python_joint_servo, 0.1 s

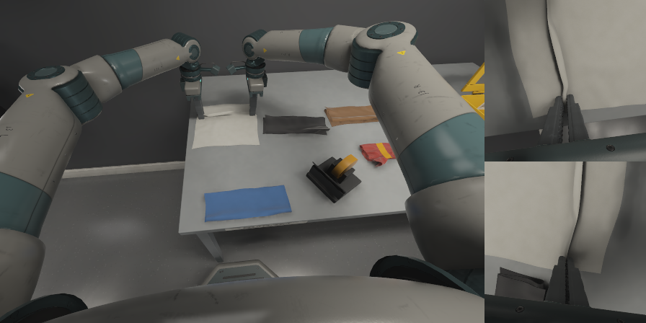R joints 93 16 -108 63 -79 76 -44, 750 -112 864, 0 1 -100, 100 0 0, 2. L joints 85 16 -91 62 -94 85 -44, 752 102 864, 1 0 -100, -100 1 -1, 9. Torso joints 673. Base. Head -6 54. Camera 129 -7 1388, 58 -6 -82, -10 -100 0
right.servo_j([1.626, 0.271, -1.889, 1.095, -1.380, 1.320, -0.774])
right.gripper.move(0.002)
left.servo_j([1.486, 0.271, -1.585, 1.076, -1.633, 1.491, -0.770])
left.gripper.move(0.009)
torso.move(0.673)
base.move(0.000, 0.000, 0.000)
head.move(-0.099, 0.949)

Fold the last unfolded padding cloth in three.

right.servo_j([1.636, 0.283, -1.891, 1.123, -1.386, 1.315, -0.758])
right.gripper.move(0.000)
left.servo_j([1.491, 0.280, -1.583, 1.094, -1.629, 1.498, -0.763])
left.gripper.move(0.004)
